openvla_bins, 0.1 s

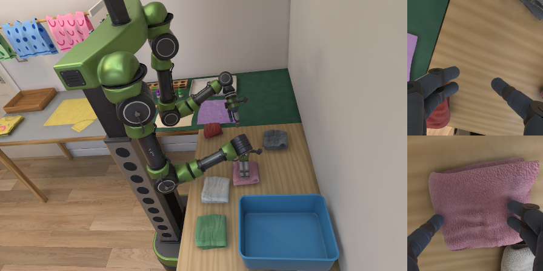R 202 156 1319, 17 73 66, -9 68 -73, 84, tips 0 -51 146, 12 50 147, -12 50 147. L 172 -75 1476, 19 77 61, 23 57 -79, 42, tips 0 30 145, 12 -29 147, -12 -29 147. Base. Camera 1062, -17 -73 -66

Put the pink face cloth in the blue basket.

128 129 129 128 128 128 171 128 128 128 128 128 128 128 128 128 128 128 128 128 128 128 86 128 128 128 128 128 128 128 128 128 128 128 128
